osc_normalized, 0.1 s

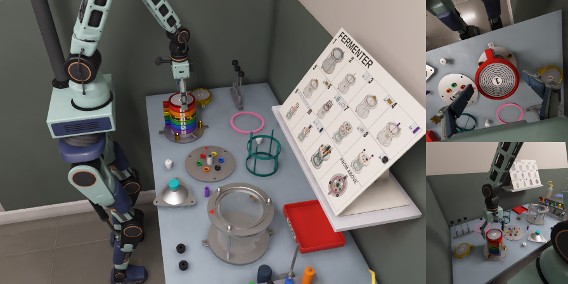R 364 65 169, 0 0 -100, 2 100 -1, 124. Base. Camera 235 -1204 1065, 15 73 -67, 98 -20 0

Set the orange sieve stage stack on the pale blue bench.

[0.003, -0.002, -0.055, 0.000, 0.000, 0.000, -0.80, 0.000, 0.000, 0.000]
